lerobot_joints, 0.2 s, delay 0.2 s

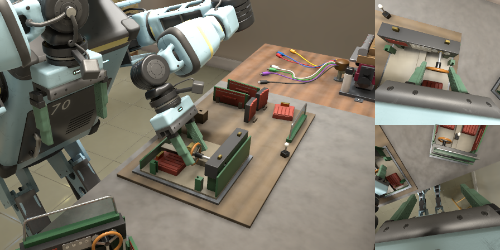R joints 153 45 -89 115 123 -101 74, 389 -188 238, 0 0 -100, 0 -100 0, 110. L joints 140 20 -105 123 -110 86 -66, 475 59 82, 57 9 -82, 16 -99 0, 54. Torso joints 379. Base. Camera 925 -559 609, -52 68 -51, 78 62 2
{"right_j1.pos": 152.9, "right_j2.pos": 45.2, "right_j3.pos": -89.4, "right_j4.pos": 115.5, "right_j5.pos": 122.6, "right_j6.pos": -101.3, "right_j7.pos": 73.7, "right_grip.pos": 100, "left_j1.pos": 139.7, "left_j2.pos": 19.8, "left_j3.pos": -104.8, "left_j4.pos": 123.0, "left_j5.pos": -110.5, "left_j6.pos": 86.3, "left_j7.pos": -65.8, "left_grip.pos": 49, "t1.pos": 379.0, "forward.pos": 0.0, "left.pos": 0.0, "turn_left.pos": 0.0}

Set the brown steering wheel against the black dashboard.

{"right_j1.pos": 152.9, "right_j2.pos": 45.2, "right_j3.pos": -89.4, "right_j4.pos": 115.5, "right_j5.pos": 122.6, "right_j6.pos": -101.3, "right_j7.pos": 73.8, "right_grip.pos": 100, "left_j1.pos": 139.7, "left_j2.pos": 19.8, "left_j3.pos": -104.7, "left_j4.pos": 122.9, "left_j5.pos": -110.5, "left_j6.pos": 86.4, "left_j7.pos": -65.8, "left_grip.pos": 58, "t1.pos": 378.9, "forward.pos": 0.0, "left.pos": 0.0, "turn_left.pos": 0.0}
